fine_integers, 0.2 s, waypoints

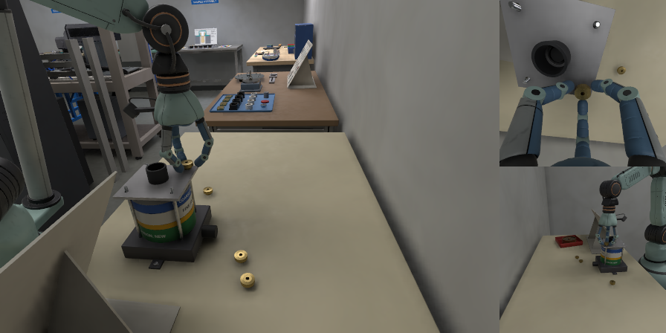R 343 96 169, -1 0 -100, 43 90 0, 31, tips 0 -24 147, 20 11 147, -20 11 146. Base. Camera 500 -430 431, -4 88 -47, 100 2 -5
34252,9555,16889,-6852,-30557,38,3075,0,-2365,14670,2045,1146,14701,-2000,1142,14608,0,0,0

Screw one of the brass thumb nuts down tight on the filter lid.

34239,9573,16900,62,-31382,-27,2445,0,-1865,14670,1545,846,14701,-1700,942,14708,-6,-20,-2
